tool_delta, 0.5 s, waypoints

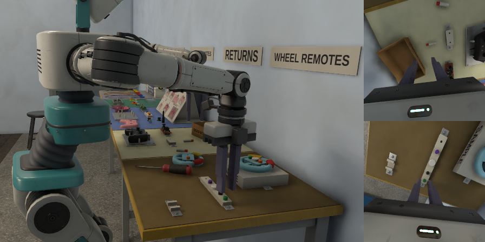R 124 329 745, 0 100 0, 86 0 51, 23. L 68 284 1356, 0 100 0, -98 0 -20, 48. Base. Camera 379, 1 22 98, 100 -4 0

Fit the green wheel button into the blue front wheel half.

R500500523500499500500 L500500500 B500500500
